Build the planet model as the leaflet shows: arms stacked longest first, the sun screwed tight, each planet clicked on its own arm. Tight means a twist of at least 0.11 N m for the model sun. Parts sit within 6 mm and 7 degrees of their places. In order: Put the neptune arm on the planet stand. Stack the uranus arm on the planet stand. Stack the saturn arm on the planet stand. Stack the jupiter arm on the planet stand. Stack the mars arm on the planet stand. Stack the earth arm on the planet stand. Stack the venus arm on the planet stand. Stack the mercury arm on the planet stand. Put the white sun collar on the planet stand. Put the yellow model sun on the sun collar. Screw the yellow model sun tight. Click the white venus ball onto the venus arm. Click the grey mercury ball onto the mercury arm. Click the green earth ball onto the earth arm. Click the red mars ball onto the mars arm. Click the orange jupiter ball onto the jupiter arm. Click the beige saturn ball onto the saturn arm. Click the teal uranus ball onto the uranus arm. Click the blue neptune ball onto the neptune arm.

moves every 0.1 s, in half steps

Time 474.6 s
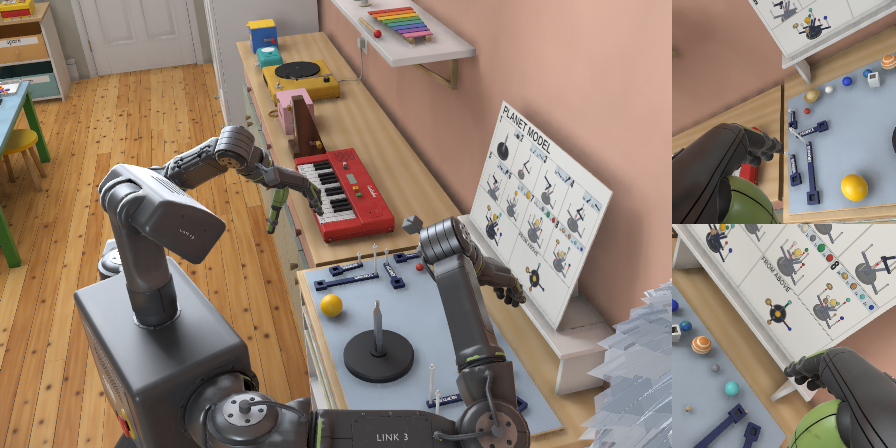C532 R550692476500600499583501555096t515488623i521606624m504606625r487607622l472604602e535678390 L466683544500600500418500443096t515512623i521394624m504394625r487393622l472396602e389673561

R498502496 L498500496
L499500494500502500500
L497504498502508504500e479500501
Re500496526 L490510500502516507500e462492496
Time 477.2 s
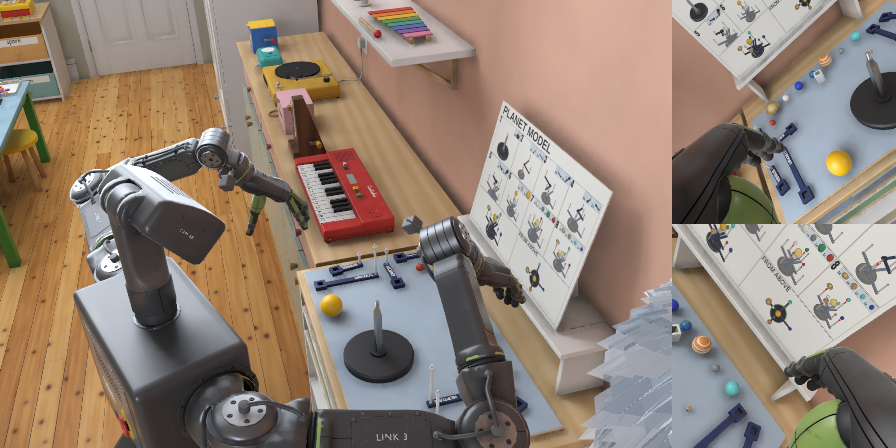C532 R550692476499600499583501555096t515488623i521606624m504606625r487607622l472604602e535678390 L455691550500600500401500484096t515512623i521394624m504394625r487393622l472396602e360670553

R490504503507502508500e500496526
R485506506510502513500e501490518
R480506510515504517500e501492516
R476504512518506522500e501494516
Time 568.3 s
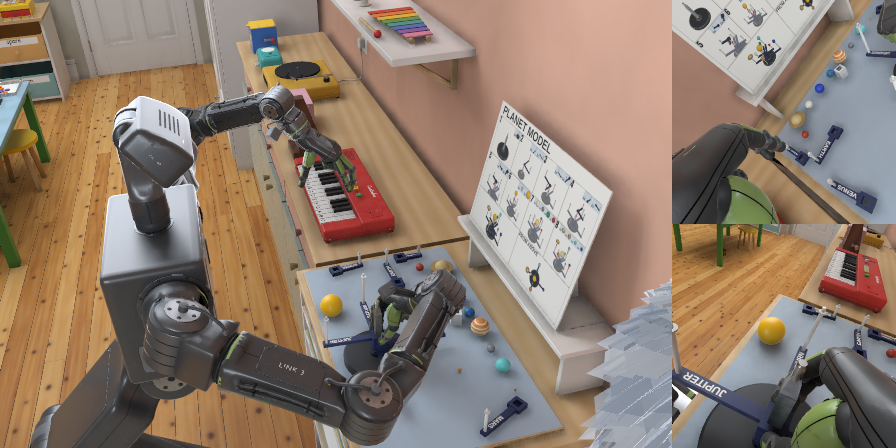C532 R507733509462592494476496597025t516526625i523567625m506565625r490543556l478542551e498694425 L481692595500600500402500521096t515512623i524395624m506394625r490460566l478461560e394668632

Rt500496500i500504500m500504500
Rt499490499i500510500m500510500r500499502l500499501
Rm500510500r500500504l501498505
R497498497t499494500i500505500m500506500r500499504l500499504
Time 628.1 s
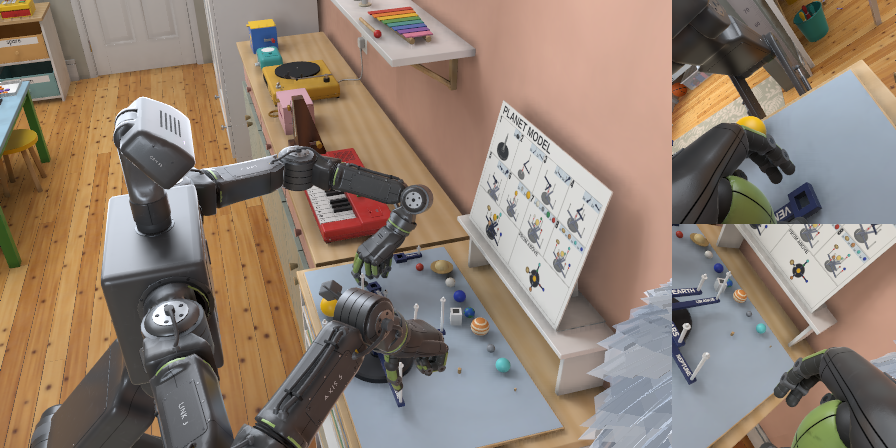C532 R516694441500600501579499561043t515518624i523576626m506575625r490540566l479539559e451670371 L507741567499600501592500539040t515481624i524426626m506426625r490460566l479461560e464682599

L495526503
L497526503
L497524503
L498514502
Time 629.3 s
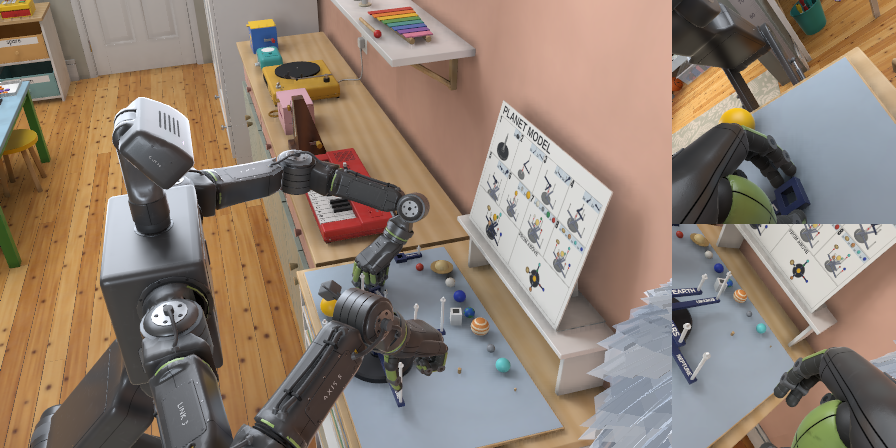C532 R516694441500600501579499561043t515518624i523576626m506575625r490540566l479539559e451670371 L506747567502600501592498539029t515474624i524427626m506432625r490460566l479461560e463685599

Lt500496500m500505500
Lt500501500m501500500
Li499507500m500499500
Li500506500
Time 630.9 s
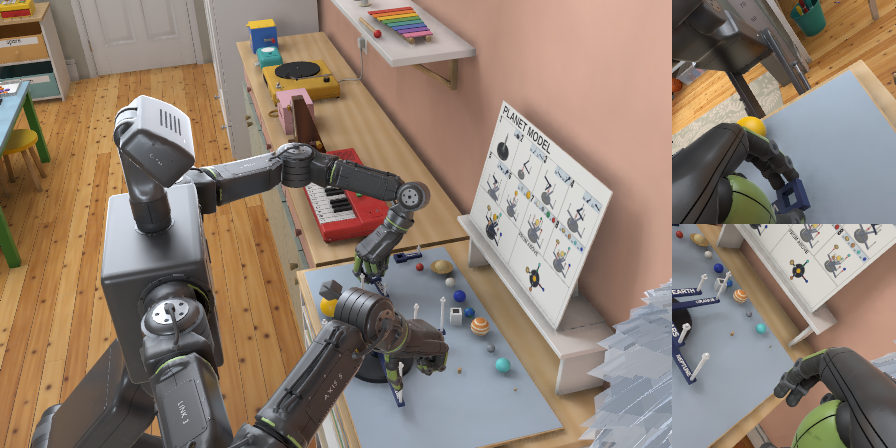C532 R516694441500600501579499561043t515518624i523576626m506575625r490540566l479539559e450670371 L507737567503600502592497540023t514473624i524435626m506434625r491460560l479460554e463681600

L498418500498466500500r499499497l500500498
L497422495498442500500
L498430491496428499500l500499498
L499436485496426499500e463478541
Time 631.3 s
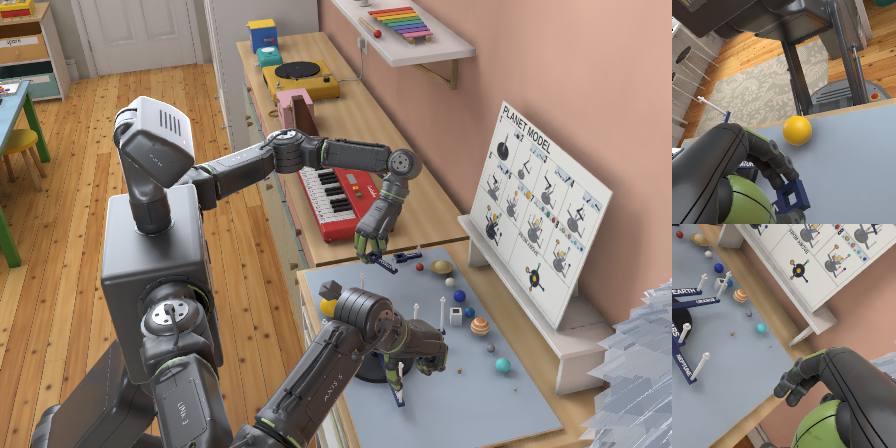C532 R516694441500600501579499561043t515518624i523576626m506575625r490540566l479539559e451670371 L507721566503600501566497575023t514473624i524435626m506434625r490459557l479460552e458675607

L498440479496426499500t503484496m500507498r500499499e461478539
L497444469496426499500e461480537
L496450460496426499500e462482533
L496458454498426500500r500499499l500499499e463480529
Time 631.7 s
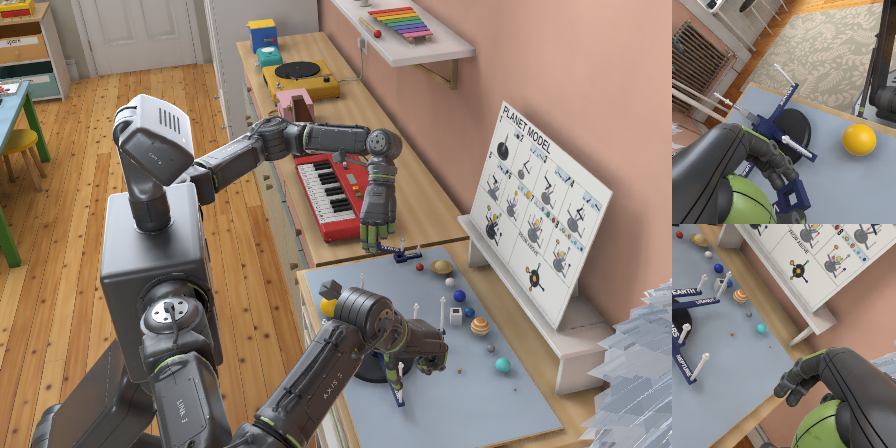C532 R516694441500600501579499561043t515518624i523576626m506575625r490540566l479539559e450669370 L507710558503600501517499598023t515473624i524436626m507435625r490458557l478459551e450670615

L495468448498426498500e466476523
L496474444498426498500
L497480440498426498500
L497486438498426498500
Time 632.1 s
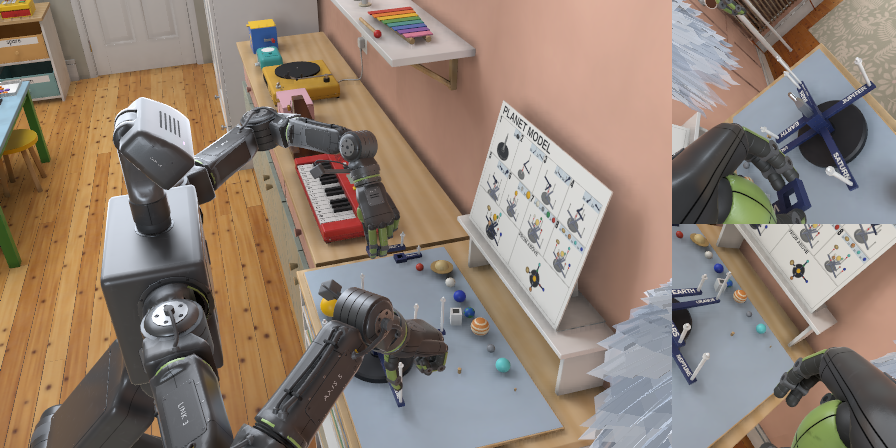C532 R516694441500600501579499561043t515518624i523576626m506575625r490540566l479539559e451671371 L507705546503600503463499593023t515473624i524436626m507435625r490457556l478458550e444665618

L497494438499428496500
L494496441499430496500
L494498441498432498500
L496498442498432498500
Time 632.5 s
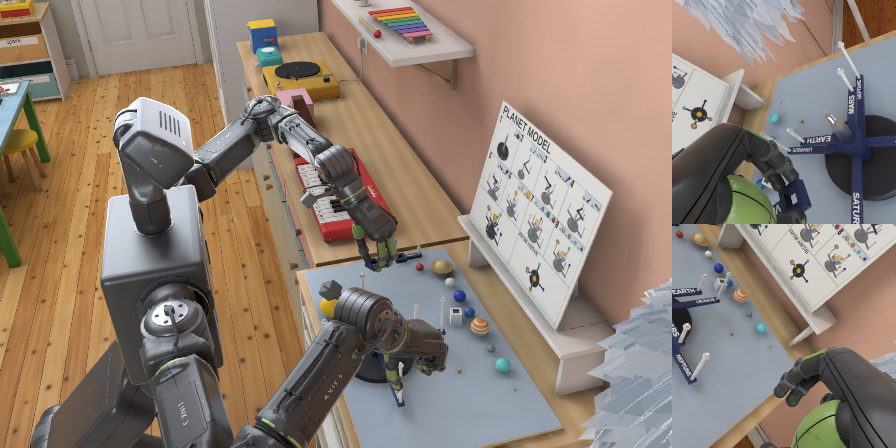C532 R516694441500600501579499561043t515518624i523576626m506575625r490540566l479539559e451671371 L507705533504600504423500563023t515473624i524436626m507435625r490457556l478458550e448656614

L496498440499430496500
L497498440501426496500
L497498438501424496500
L499496436501424496500
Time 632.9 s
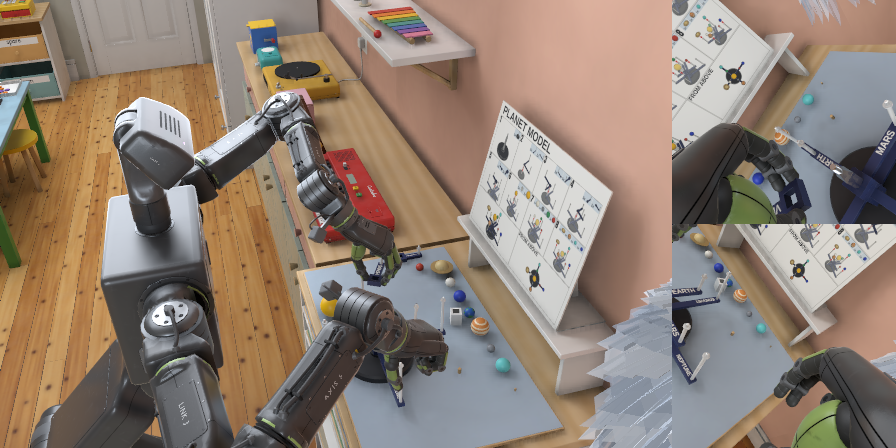C532 R516694441500600501579499561043t515518624i523576626m506575625r490540566l479539559e451671371 L507705519503600507401502514023t515473624i524436626m507435625r490457556l478458550e461648597

L499498438501428496500
L496504442500436498500
L494504460500456498500
L497502485500480498500
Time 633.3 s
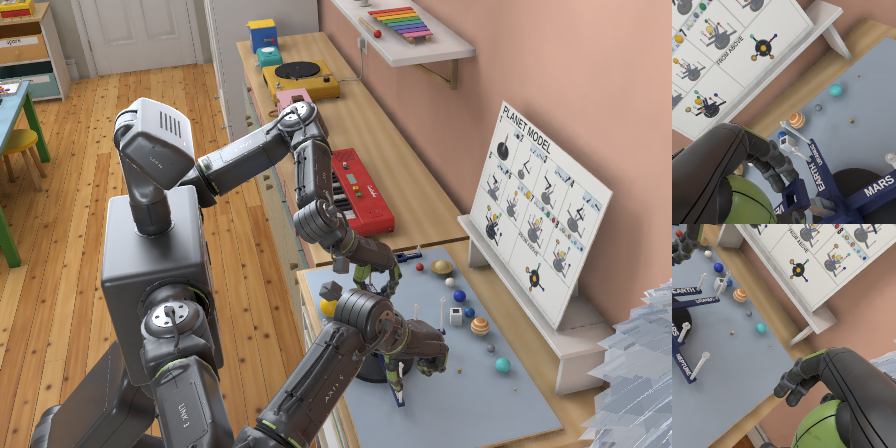C532 R516694440500600501579499561043t515518624i523576626m506575625r490540566l479539559e451671371 L507706508502600509403504475021t515473624i524435626m507437624r490457556l478458550e472645574

L498498502
hold
hold
hold
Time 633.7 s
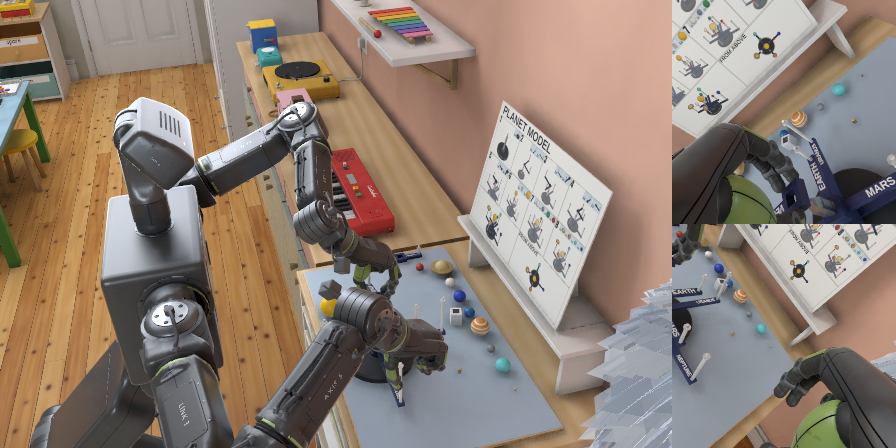C532 R516694441500600501579499561043t515518624i523576626m506575625r490540566l479539559e451671371 L507706509502600509403504475021t515473624i524435626m507437624r490457556l478458550e472645573

L498500498510500500500
L498504498523500499500
L497508493536500495500
L497514493542500493500e517510422
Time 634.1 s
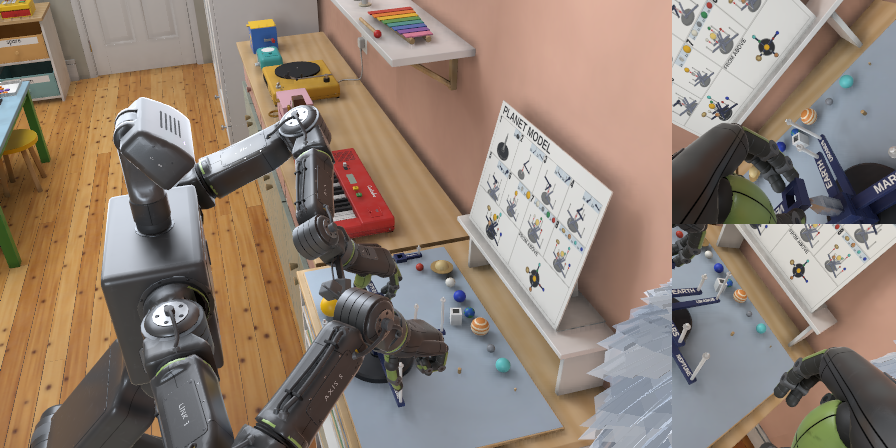C532 R516694441500600501579499561043t515518624i523576626m506575625r490540566l479539559e451671371 L507707508503596528404510476021t515473624i524435626m507437624r490457556l478458550e473643565

L497524495530500494500e521538449
L496532499e520554484
L497530503e513544499
L497524503e508532500
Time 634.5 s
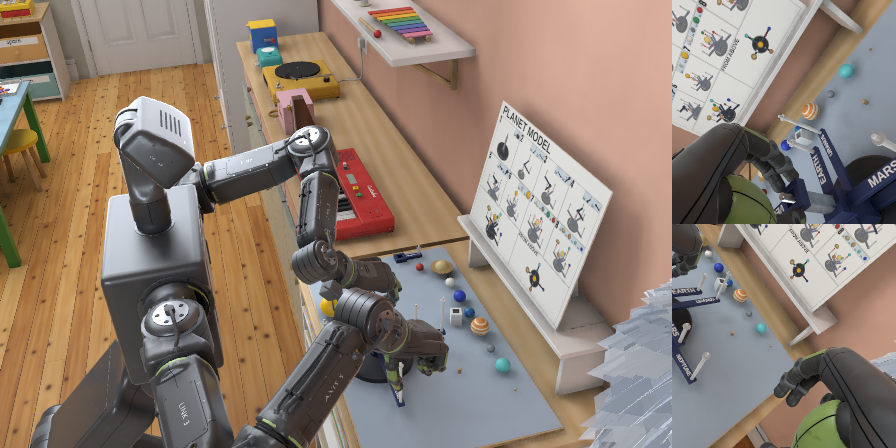C532 R516694441500600501579499561043t515518624i523576626m506575625r490540566l479539559e451670371 L507713508504593537404514477021t515473624i524435626m507437624r490457556l478458550e477652559

L498520502e507530504
L498520500e507532504
L498516502e505528503
L498510502e504522501
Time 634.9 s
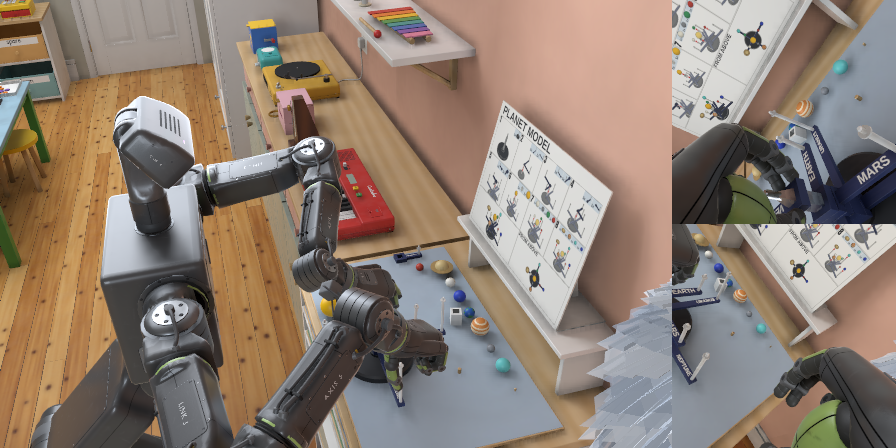C532 R516694441500600501579499561043t515518624i523576626m506575625r490540566l479539559e451670371 L507718508504593537404514477021t515473624i524435626m507437624r490457556l478458550e478659560

hold
hold
hold
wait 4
L496502501t503483496m499503499
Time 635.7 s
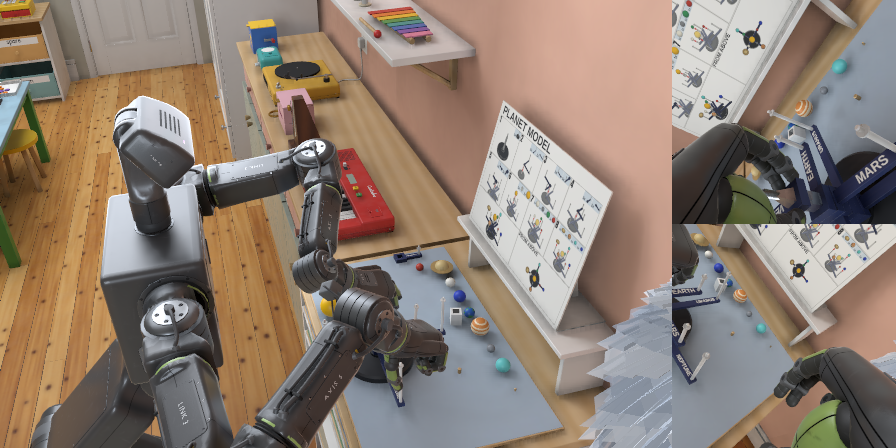C532 R516694441500600501579499561043t515518624i523576626m506575625r490540566l479539559e451670371 L507718508505593537404514477021t515473624i524435626m507437624r490457556l478458550e479660560

L496508501
L498516502
L498520502e504530501
L498522502e504536501
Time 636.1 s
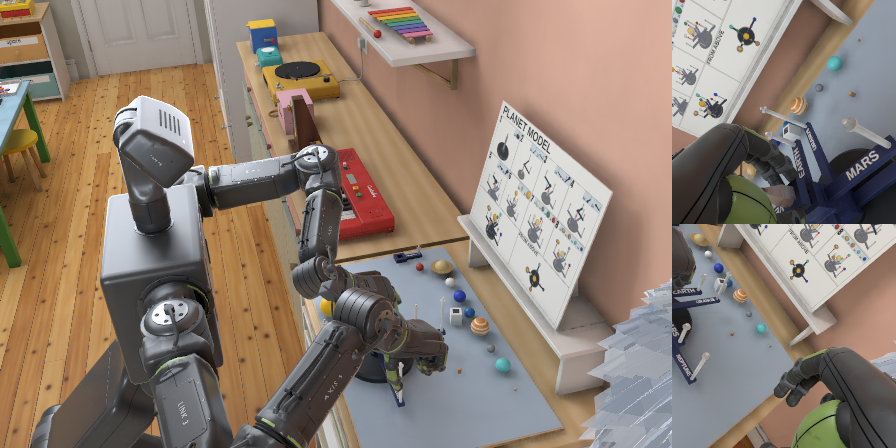C532 R516694441500600501579499561043t515518624i523576626m506575625r490540566l479539559e451670371 L506722508504593537404514477021t515472625i524435626m506436624r490457556l478458550e479663560

L498520502e502530498
L498514502e502524502
L498508502e502526502
Le501516496
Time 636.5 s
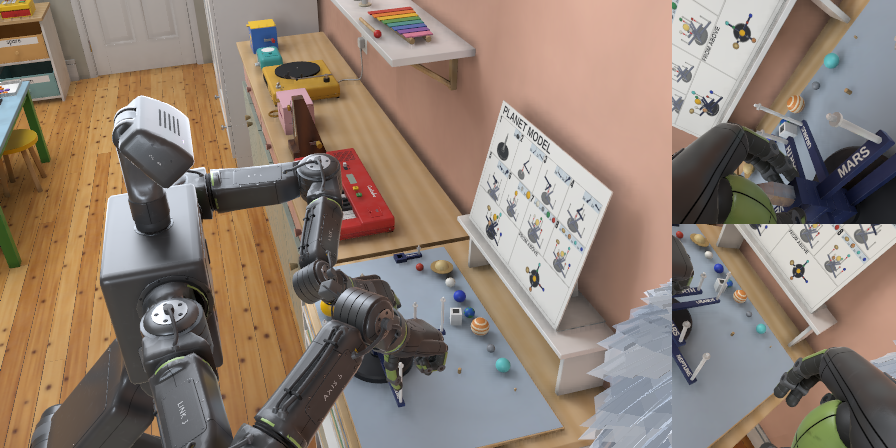C532 R516694441500600501579499561043t515518624i523576626m506575625r490540566l479539559e451670371 L506724509505593536404514477021t515472625i524435626m506436624r490457556l478458550e479669561

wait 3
Lt502488497i499509498m500503499
Lt501496499i500503499m500501500
Lt500501500i500499500m500499500
Lt500503500i499497500m500497500
Lt500505500i499495500m500494500
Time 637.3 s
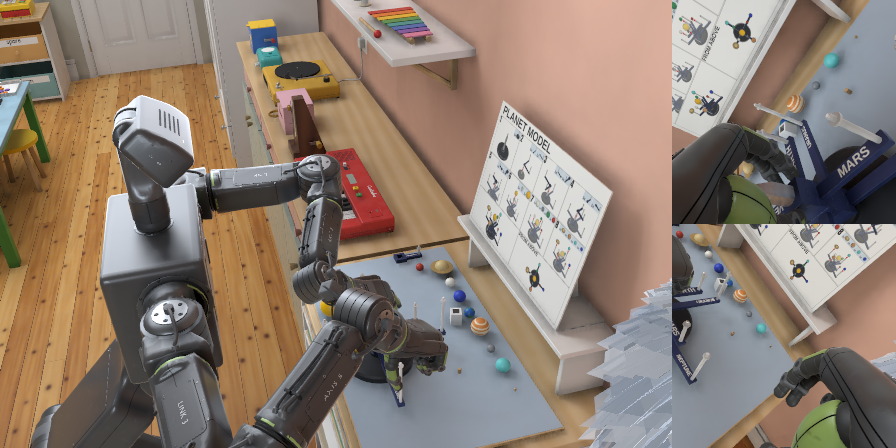C532 R516694441500600501579499561043t515518624i523576626m506575625r490540566l479539559e451670371 L506724509505593536404514476024t515473625i525433627m506436624r490457556l478458550e479669560

Lt500511500i499488499m500486501r500500504l500502503
Lt500508500i500491499m500487501r500502505l500501503
Lt500504500i500495499m500494501r500502510l501502506
L498498500m500500501l501501503
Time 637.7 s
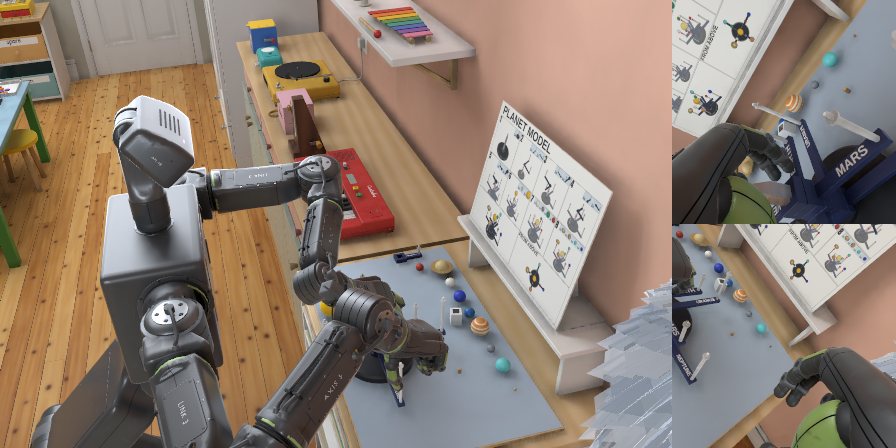C532 R516694441500600501579499561043t515518624i523576626m506575625r490540566l479539559e451670371 L506725509505593537404514477045t515483625i524423626m506422625r490459561l478460554e479670560

Li500501500m501502500r500500508l500500502
Lr500500506l500500502
Li500501500
L500492502500498500500
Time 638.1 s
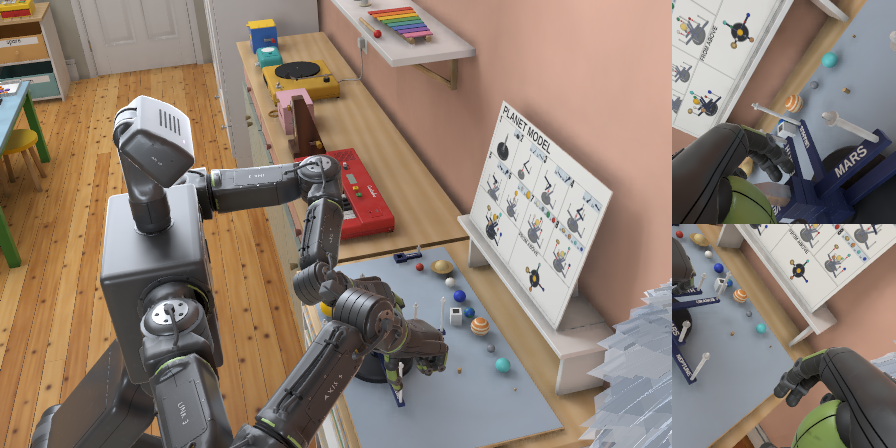C532 R516694441500600501579499561043t515518624i523576626m506575625r490540566l479539559e451670371 L506725508505593537404514477043t515482625i524424626m507424625r490460570l478460557e479670560

L501466506498490500500l500500502
L503436517496480499500r499499500e497464503
L511426552492466500500r500499498e491444531
L520436588490454500500r500499497l501500501e482424555
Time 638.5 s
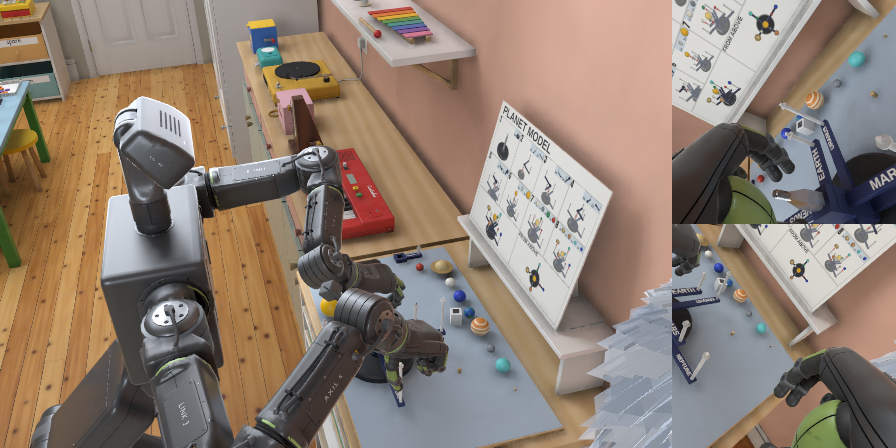C532 R516694441500600501579499561043t515518624i523576626m506575625r490540566l479539559e451670371 L508715513500594534408513463043t515482625i524424626m507424625r490459570l478461559e479663563

L526462616488448499500r500500498e471416567
L528486627486446497500r500500498e463420568
L528494629487446495500r500501498e460430563
L528494629489446496500e462446555
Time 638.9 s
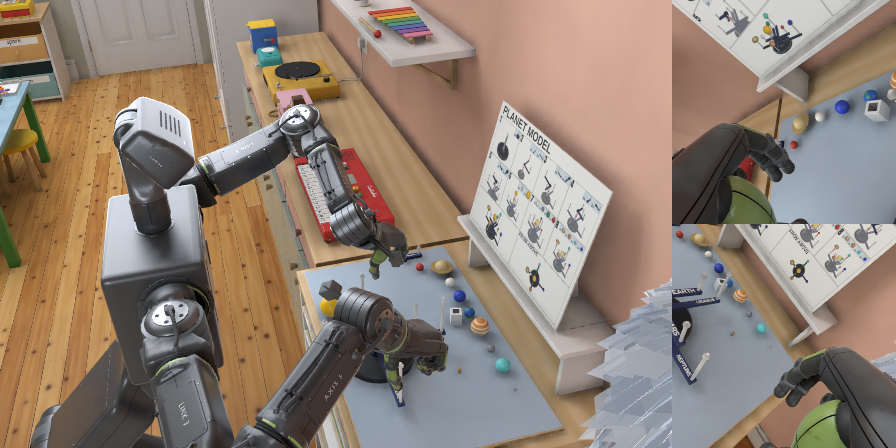C532 R516694441500600501579499561043t515518624i523576626m506575625r490540566l479539559e451670371 L513710539490597522430509429043t515482625i524424626m507424625r490459567l479461560e471646578

L528496629489446494500e466470554
L527498631490446492500e471496557
L527498631490446490500e476510556
L528500629492446490500e479518551
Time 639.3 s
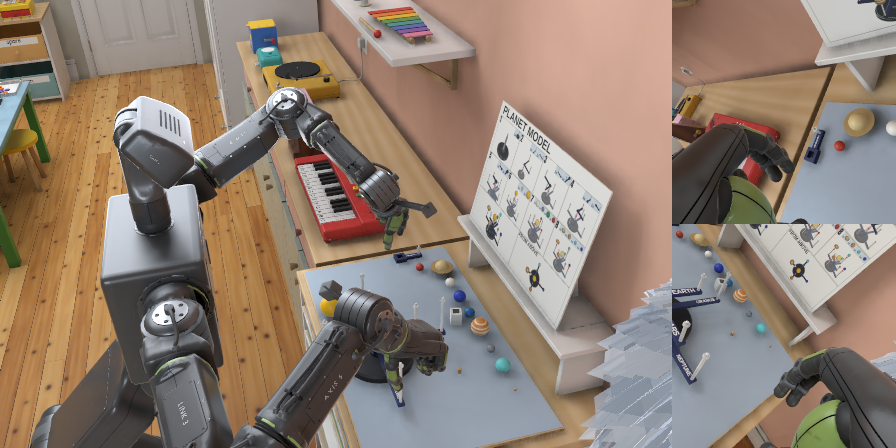C532 R516694441500600501579499561043t515518624i523576626m506575625r490540566l479539559e451670371 L519710566489599509465505406043t515482625i524424626m507424625r490460566l479461560e464643591

L526504626494446491500e483522541
L523514622494446489500e489530534
L519546600495448487500e499540522
L512580576497450487500
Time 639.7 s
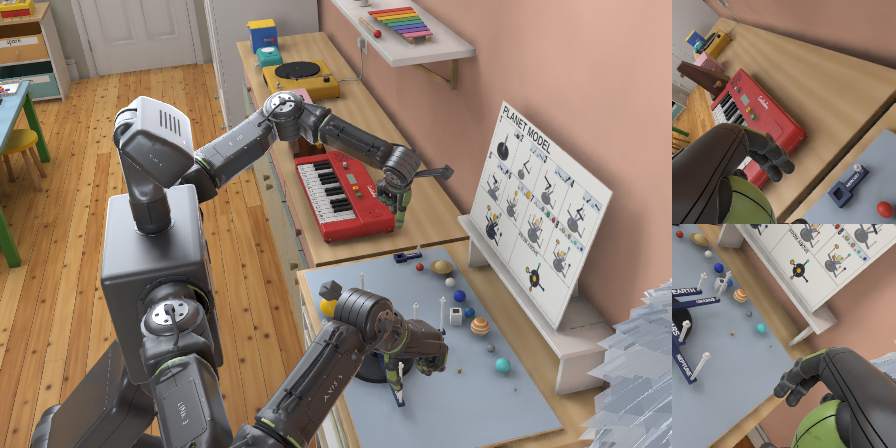C532 R516694441500600501579499561043t515518624i523576626m506575625r490540566l479539559e451670371 L524715591495600501505501400043t515482625i524424626m507424625r490460566l479461560e461650598

L505594542500466492500
L499594514501482494500
L498580500501492496500
L498562500
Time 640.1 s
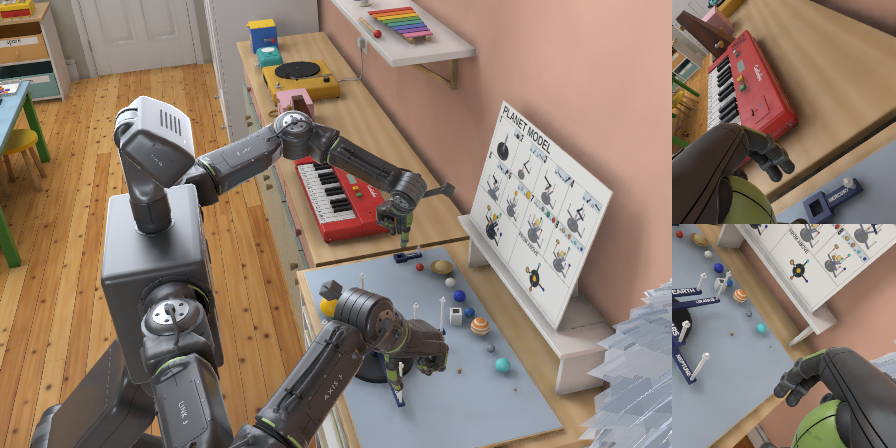C532 R516694441500600501579499561043t515518624i523576626m506575625r490540566l479539559e450670371 L525735596499600500523500403043t515482625i524424626m507424625r490460566l479461560e464662598

L498534500
hold
hold
hold
L498498502
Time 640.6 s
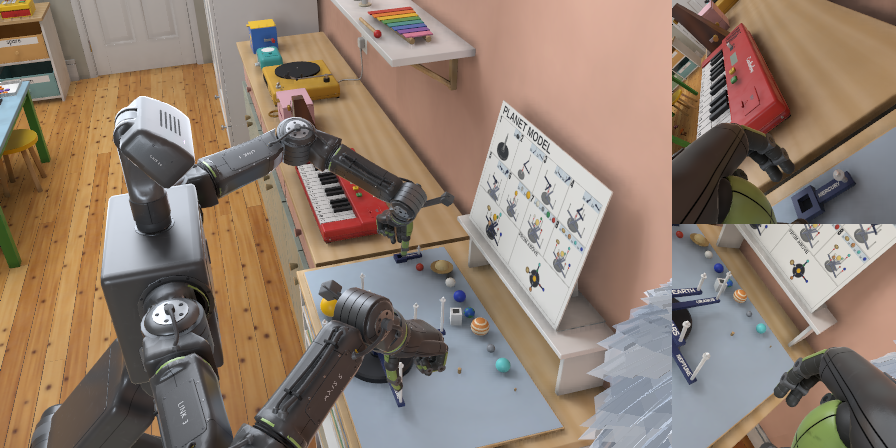C532 R516694441500600501579499561043t515518624i523576626m506575625r490540566l479539559e450670370 L525739596500600500523500403043t515482625i524424626m507424625r490460566l479461560e465664598

hold
L498504502
L498510502
L498520500
L498526500
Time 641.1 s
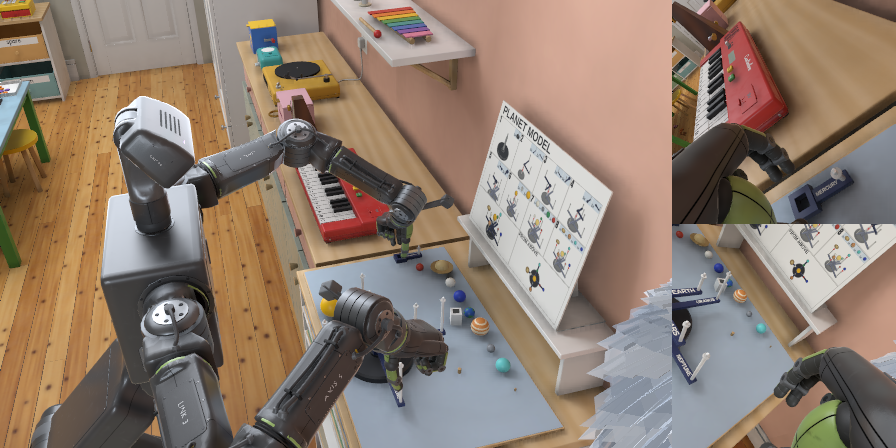C532 R516694441500600501579499561043t515518624i523576626m506575625r490540566l479539559e450670371 L525742596500600500523500403043t515482625i524424626m507424625r490460566l479461560e465666598

L498526500
L498522502
L498514502
L498506502
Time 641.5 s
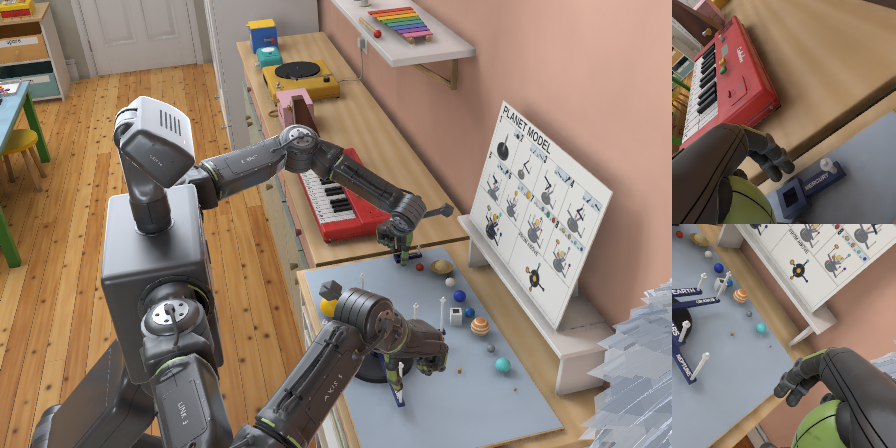C532 R516694441500600501579499561043t515518624i523576626m506575625r490540566l479539559e450670371 L525747596500600500523500403043t515482625i524424626m507424625r490460566l479461560e466669597

hold
hold
Lt500495500i500505500m500505500
hold
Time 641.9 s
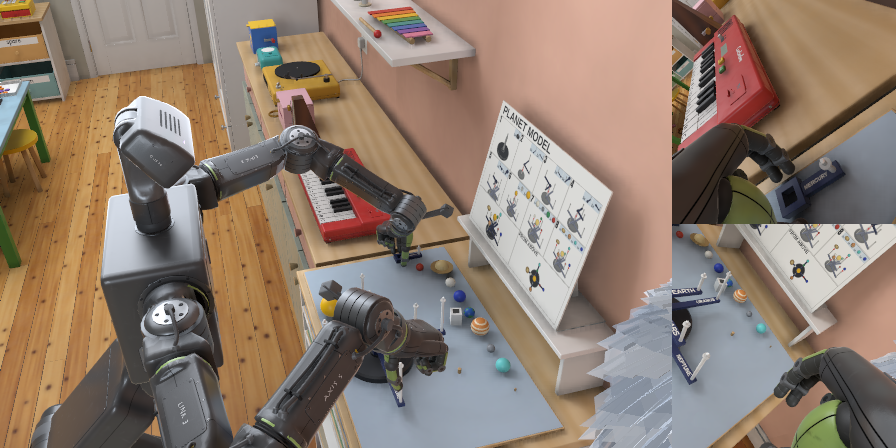C532 R516694441500600501579499561043t515518624i523576626m506575625r490540566l479539559e450670371 L525747596500600500523500403041t515482625i524425626m507425625r490460566l479461560e466669597

Lt500495500i500505500m500505500
Lt500495500i500506500m500505500
Lt500495500i500506500m500505500
Lt500494500i500506500m500505500
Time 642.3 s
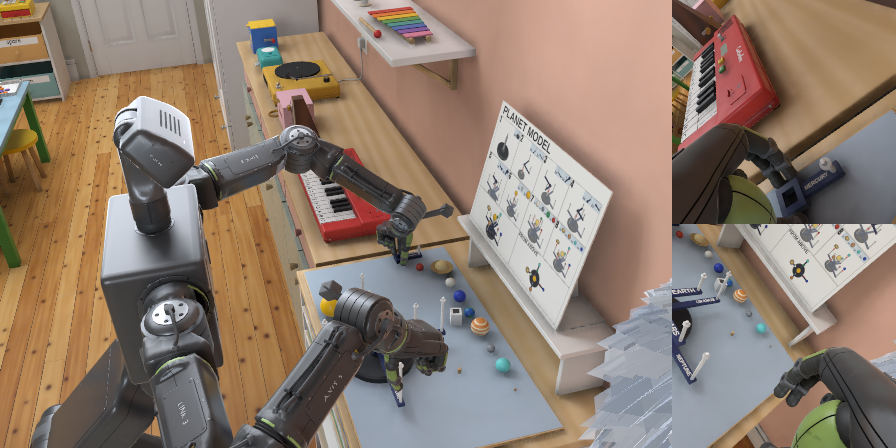C532 R516694441500600501579499561043t515518624i523576626m506575625r490540566l479539559e451670371 L525747596500600500523500403028t515477625i524434626m507433625r490460566l479461560e466669597

Lt500494500i500506500m500505500
Lt500493499i500506500m500505500
Lt500498499i500500499m500505500
Lt500490498i499504499m499502499r500500499
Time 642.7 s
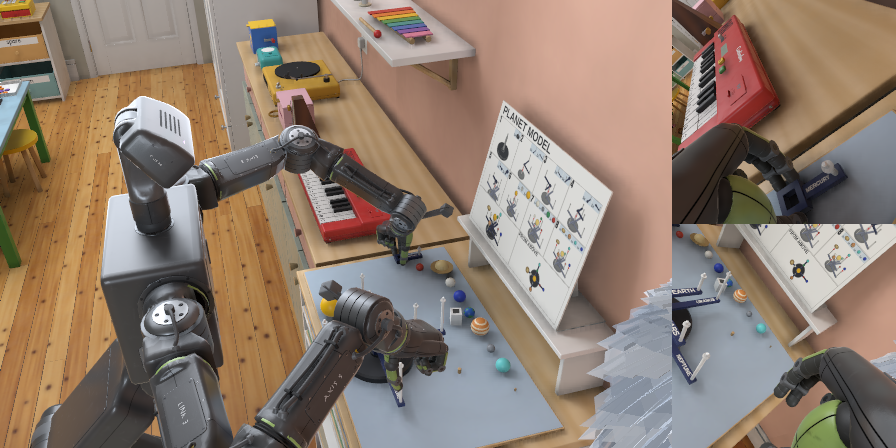C532 R516694441500600501579499561043t515518624i523576626m506575625r490540566l479539559e451670371 L525747596500600500523500403025t515476625i524436626m507436626r490460566l479461560e466669597

Lt501480495i498508497m499506497r500500497l500500498
Lt503471491i498513496m499510495
L498490502t503471490i498514495m499512495r500500497l501500497
L498480502r500500497
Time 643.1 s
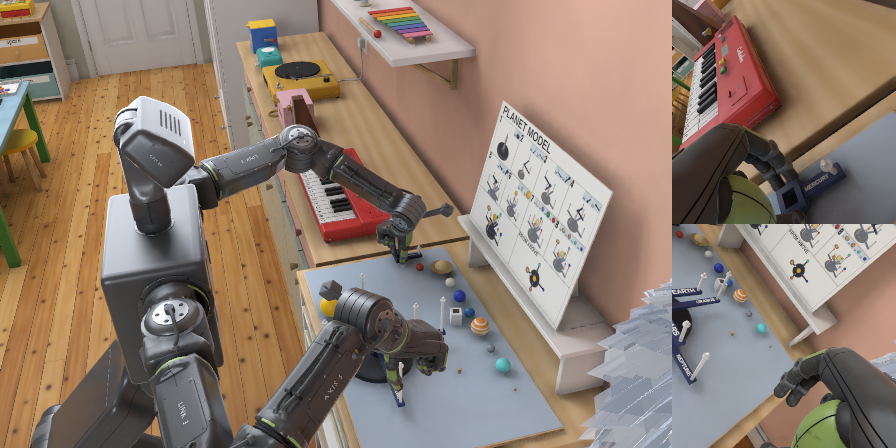C532 R516694441500600501579499561043t515518624i523576626m506575625r490540566l479539559e451670371 L525746596500600500523500403022t515474625i524436626m506436625r490460563l479460557e466669597

L500474502r500500497l501500498
L498476500i498515495r500500497l500500498
L498484500r500500497l500500498
hold
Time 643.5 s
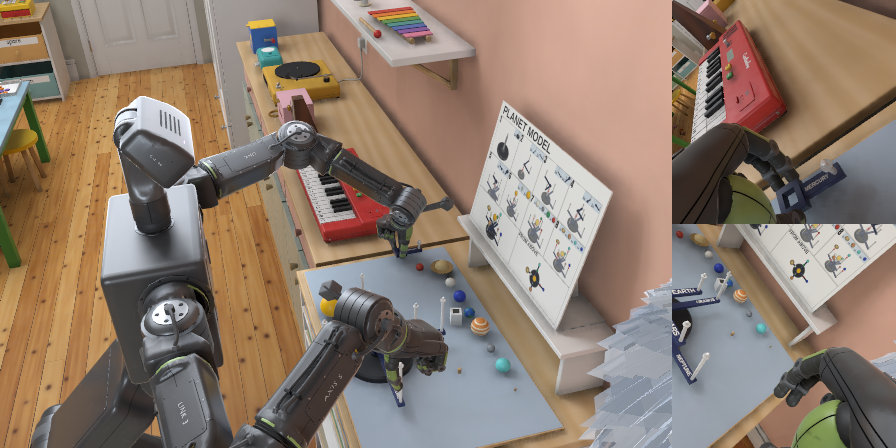C532 R516694441500600501579499561043t515518624i523576626m506575625r490540566l479539559e450670371 L525742596500600500523500403022t515473625i525437626m506436625r490460560l479460554e465667598

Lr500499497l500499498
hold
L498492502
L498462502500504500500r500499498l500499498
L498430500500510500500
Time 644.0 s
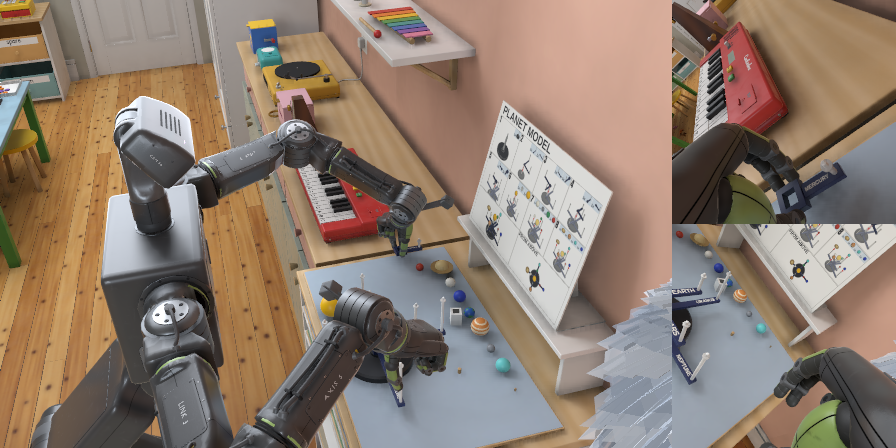C532 R516694441500600501579499561043t515518624i523576626m506575625r490540566l479539559e450670371 L525739596500600500522500402022t515473625i525437626m506436625r490459557l479459552e465665598

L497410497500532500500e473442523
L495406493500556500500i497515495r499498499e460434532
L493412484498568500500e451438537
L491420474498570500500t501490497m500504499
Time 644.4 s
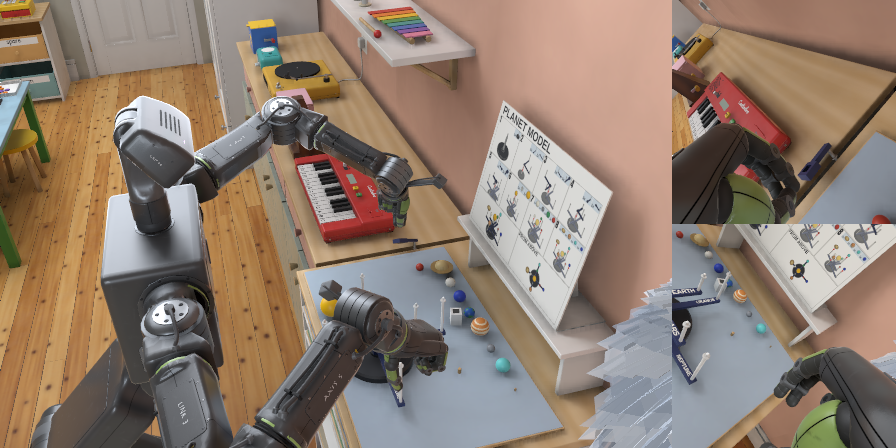C532 R516694441500600501579499561043t515518624i523576626m506575625r490540566l479539559e450670370 L525720594500600500487500401000t516454619i523446623m505447621r490457556l478459551e457652605

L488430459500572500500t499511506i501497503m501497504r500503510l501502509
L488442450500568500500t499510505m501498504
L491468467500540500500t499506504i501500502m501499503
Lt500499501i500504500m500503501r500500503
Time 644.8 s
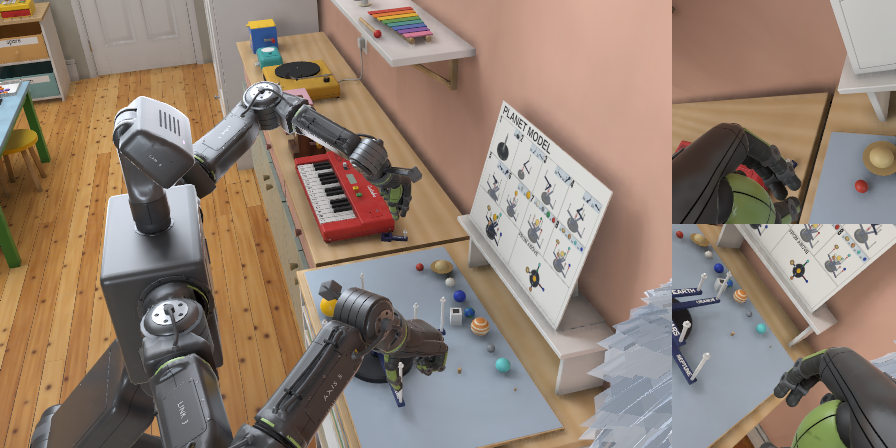C532 R516694441500600501579499561043t515518624i523576626m506575625r490540566l479539559e451670371 L523708585500600500445500416003t515462624i524444626m506445625r490460565l479461559e449646610

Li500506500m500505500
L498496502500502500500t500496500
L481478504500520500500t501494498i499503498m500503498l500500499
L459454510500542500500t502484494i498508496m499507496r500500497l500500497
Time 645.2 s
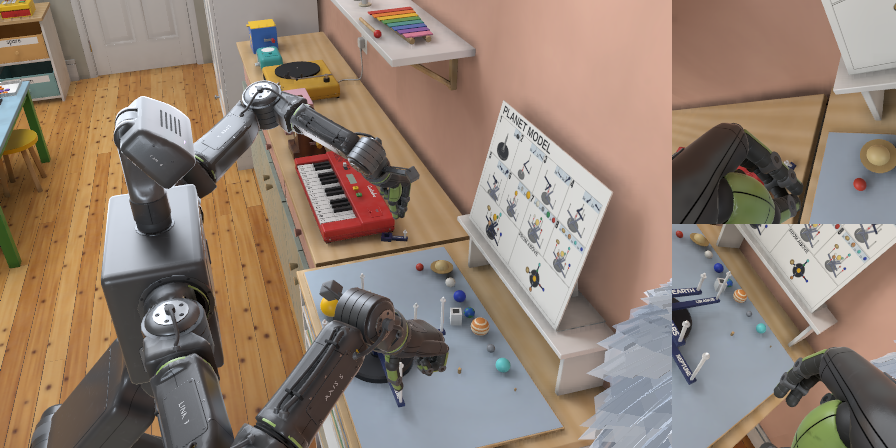C532 R516694441500600501579499561043t515518624i523576626m506575625r490540566l479539559e451670371 L523708585500600500443500418000t515459624i524449626m506449625r490460566l479461560e446646612

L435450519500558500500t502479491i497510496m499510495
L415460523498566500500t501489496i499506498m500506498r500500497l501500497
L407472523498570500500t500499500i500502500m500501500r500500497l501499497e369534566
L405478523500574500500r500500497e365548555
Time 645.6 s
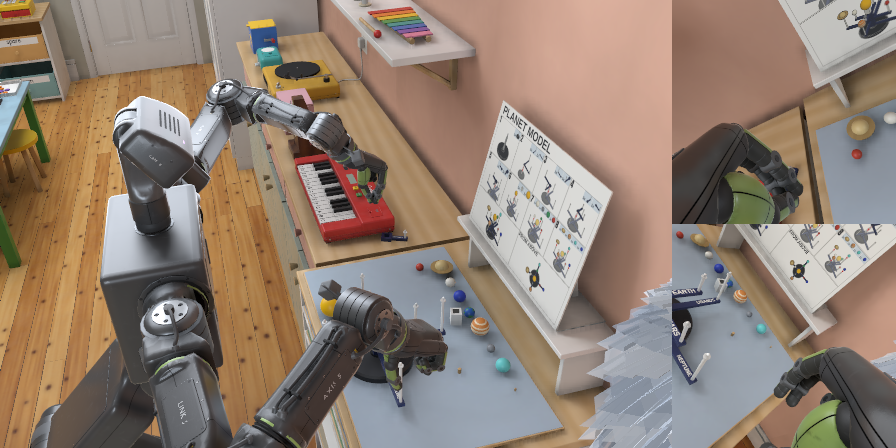C532 R516694441500600501579499561043t515518624i523576626m506575625r490540566l479539559e451670371 L508699588500600500413500450000t515456623i524450625m506450625r490460563l479460557e422650625

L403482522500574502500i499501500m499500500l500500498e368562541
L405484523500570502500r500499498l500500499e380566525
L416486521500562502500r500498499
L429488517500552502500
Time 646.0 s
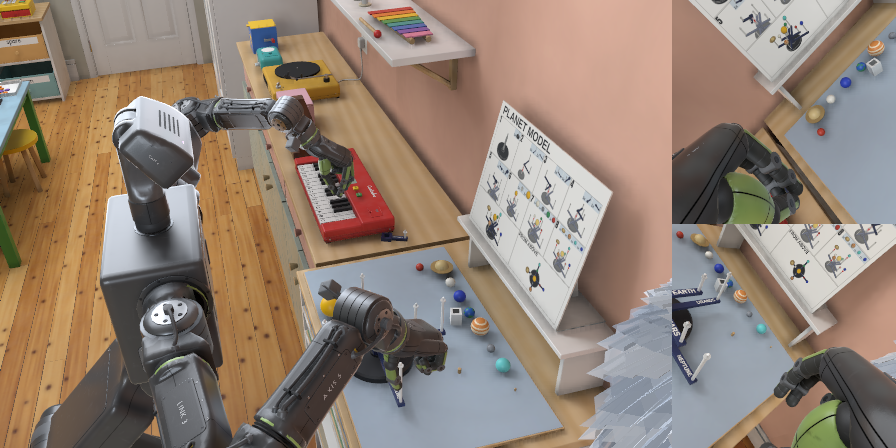C532 R516694441500600501579499561043t515518624i523576626m506575625r490540566l479539559e451670371 L488695593501600500400501501000t515458624i524449626m505449625r490460560l479460554e397663631

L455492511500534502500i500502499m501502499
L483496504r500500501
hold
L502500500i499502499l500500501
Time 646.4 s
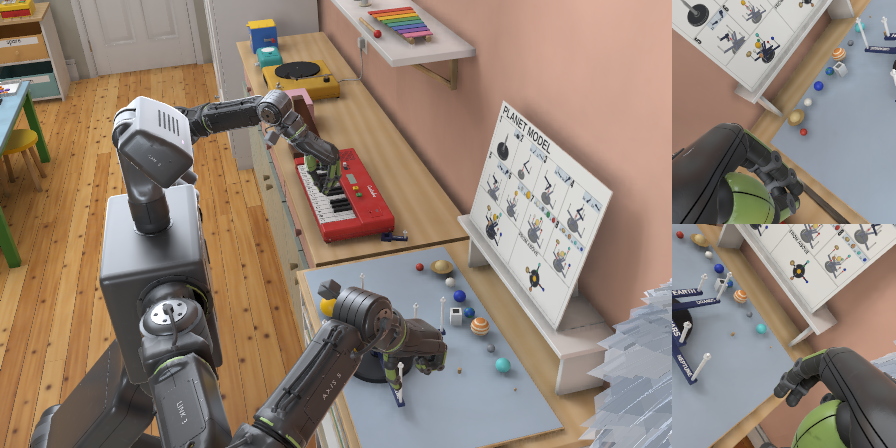C532 R515694441501600501579499561043t515518624i523576626m506575625r490540566l479539559e451670371 L480694595501600500402501521000t515458624i524449625m506450625r490459560l479460554e391667631

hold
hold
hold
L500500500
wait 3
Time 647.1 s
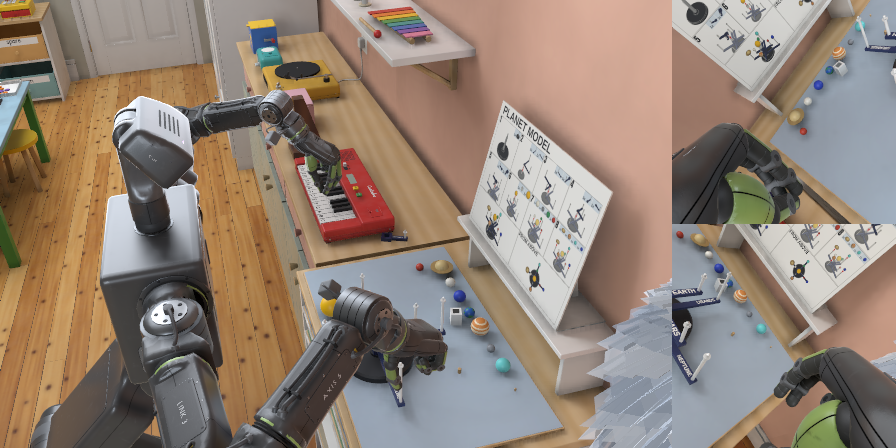C532 R516694441500600501579499561043t515518624i523576626m506575625r490540566l479539559e451670371 L480694595500600500402500520000t515458624i524449625m506450625r490459561l478460555e391667631

B500504500
B500512500
Lm499501499 B500523500
B500534500
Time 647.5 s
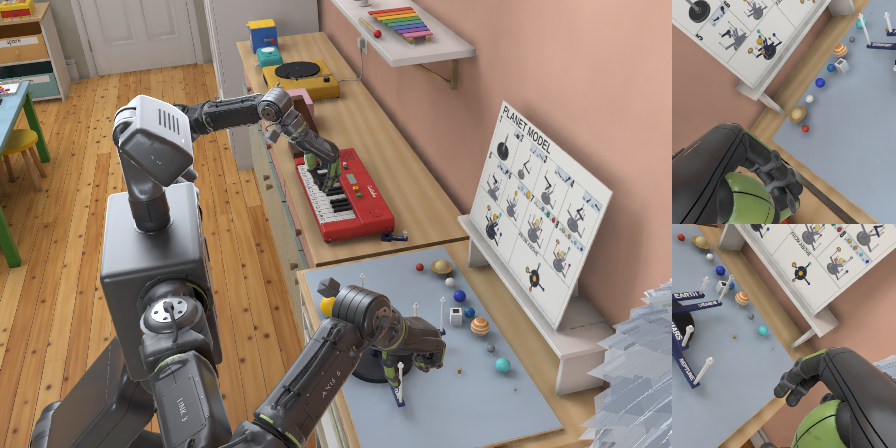C532 R515694444500600502579499561043t515518624i523576626m506575625r490540566l479539559e450670375 L480694598500600500402500520000t515458624i524449625m506450625r490459561l478460555e390667636

B501543500
Lt501497499 B501550500
Lt500497499 B501556500
B500561500
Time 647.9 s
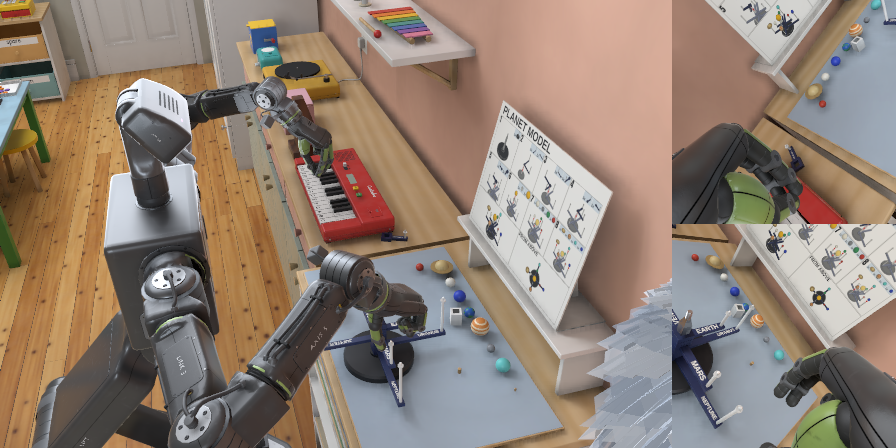C532 R510694466501600501579499562043t515518624i523576626m506575625r490540566l479539559e446670396 L475694620500600500402500520000t515457624i524449625m505449625r490459561l478460555e386667657

L500498500 B500562500
B500563500
B501563500
B501560501
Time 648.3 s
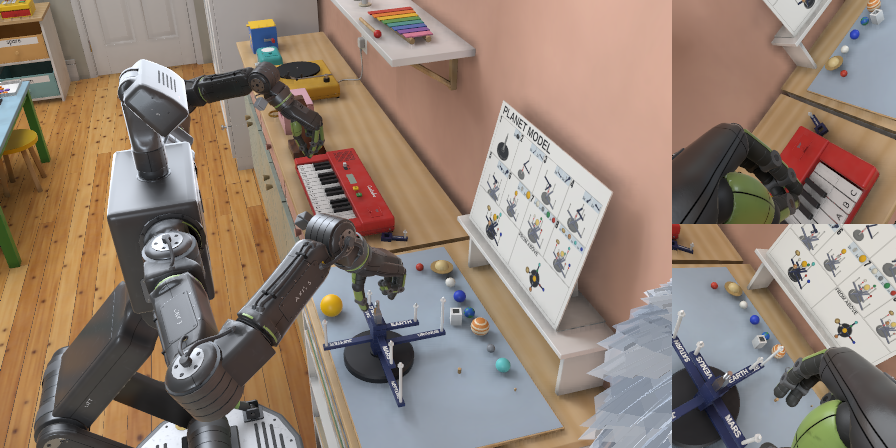C532 R505694489501600501579499561043t515518624i523576626m506575625r490540566l479539559e439670423 L470694643500600500402500520000t515457624i524449625m505449625r490459561l478460555e380667683

B501555501
B500548500
B500541500
B500532500
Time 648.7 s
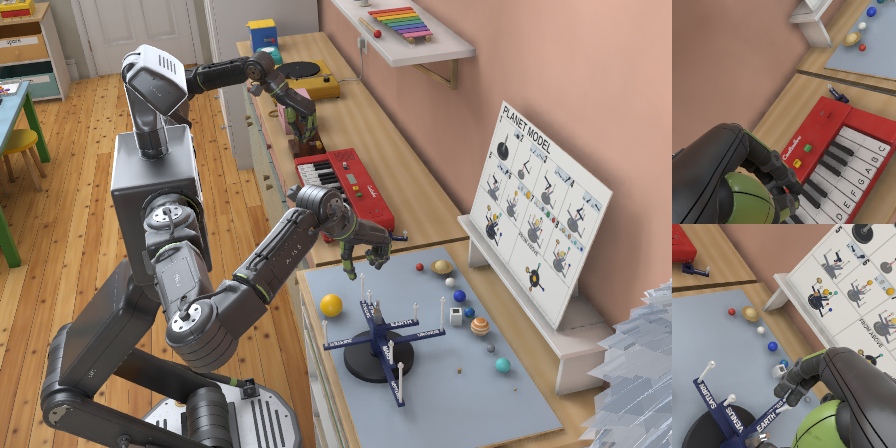C532 R500694515501600501579499562043t515518624i523576626m506575625r490540566l479539559e435670444 L464694668500600499402500520000t515457624i524449625m505449625r490459561l478460555e376667704

B500522500
B500512500
hold
hold
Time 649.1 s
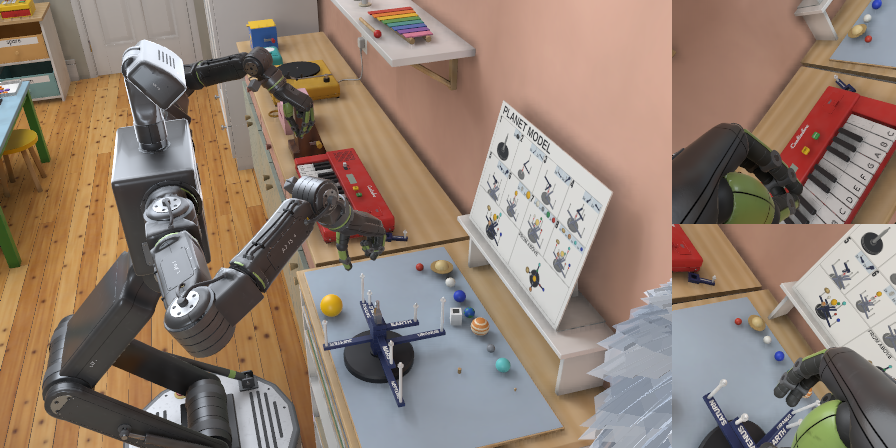C532 R498694521501600501579499562043t515518624i523576626m506575625r490540566l479539559e433670450 L463694674500600500402500520000t515457624i524449625m505449625r490459561l478460555e374667710

hold
hold
hold
hold
